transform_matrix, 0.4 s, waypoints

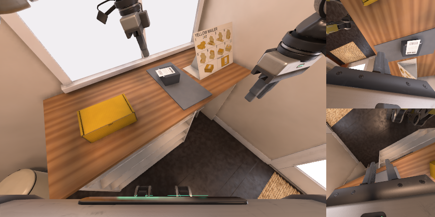R 341 -269 1082, 0 0 -100, -34 94 0, 26. L 535 65 1114, 0 -24 -97, 100 -1 0, 0. Base. Head 0 52. Camera 115 0 1308, 62 0 -79, 0 -100 0
right matrix: -0.939 -0.344 -0.001 0.341 -0.344 0.939 0.003 -0.269 0.000 0.003 -1.000 1.082; gripper: 0.026
left matrix: 0.011 1.000 -0.002 0.535 0.970 -0.011 -0.243 0.065 -0.243 0.001 -0.970 1.114; gripper: 0.000
base: 0.000 0.000 0.000
head: -0.001 0.907

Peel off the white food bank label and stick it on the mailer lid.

right matrix: -0.939 -0.344 0.001 0.341 -0.344 0.939 0.003 -0.269 -0.002 0.003 -1.000 1.082
left matrix: 0.011 1.000 -0.002 0.535 0.970 -0.011 -0.241 0.065 -0.241 0.001 -0.970 1.115
base: 0.000 0.000 0.220
